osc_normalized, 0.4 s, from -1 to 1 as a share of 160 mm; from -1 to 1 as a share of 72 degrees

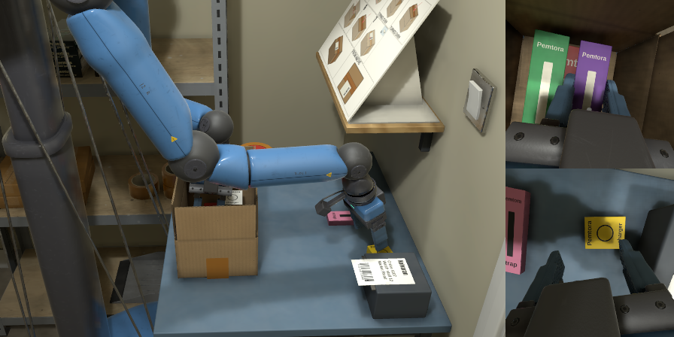R 618 -127 69, 30 14 -94, 37 -93 -2, 73. L 250 -114 88, -11 -50 -86, -99 2 12, 38. Base. Camera 311 -1073 834, 4 85 -53, 100 -4 1

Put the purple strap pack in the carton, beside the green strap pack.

[0.076, -0.033, -0.120, -0.009, 0.018, -0.062, -0.56, 0.000, 0.000, -0.002, 0.000, 0.000, 0.000, -0.13, 0.000, 0.000, 0.000]
